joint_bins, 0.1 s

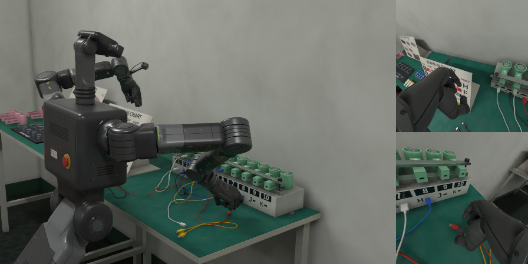R joints 97 32 -129 113 -146 73 -20, 493 -160 37, 30 27 -91, 66 -75 0, 11, tips 17 29 106, 18 66 107, 6 44 74, -10 40 66, -21 39 59. L joints 136 75 -116 106 -103 83 -97, 473 427 321, 14 -26 -96, -65 -75 10, 13, tips 17 -27 107, 17 -67 108, 7 -43 74, -10 -40 66, -22 -40 59. Torso joints 297. Base. Camera -710 -1482 776, 60 76 -25, 79 -62 1

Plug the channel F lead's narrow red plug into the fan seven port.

124 126 128 123 125 126 129 29 128 128 128 128 128 128 128 128 128 128 128 128 128 128 128 128 128 128 128 128 128 128 36 128 128 128 128 128 128 128 128 128 128 128 128 128 128 128 128 128 128 128
